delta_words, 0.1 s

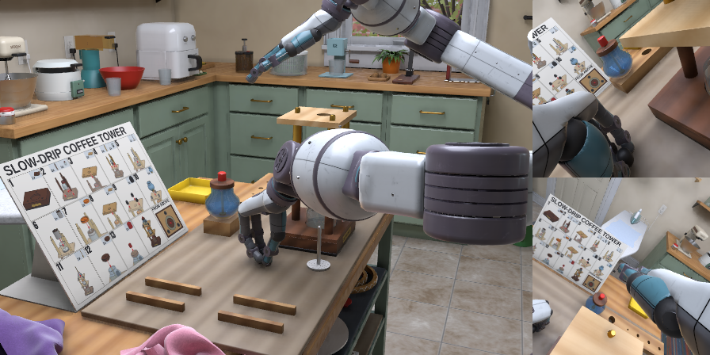R 82 198 1304, 7 100 -2, -92 7 39, 35, tips 72 128 92, 38 177 120, 6 189 126. L -10 525 1152, -1 100 1, 75 2 -67, 0, tips 17 -40 152, 37 -69 156, 8 -53 148. Base. Camera 559, 0 30 96, 100 0 0

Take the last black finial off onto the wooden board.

R left 2 down 1 tipaway 0 open 15t528457527i498479520m501482515 L left 1 down 6 near 1 tipnear 1 close 1t509477493i494518493m500501500 B500500500
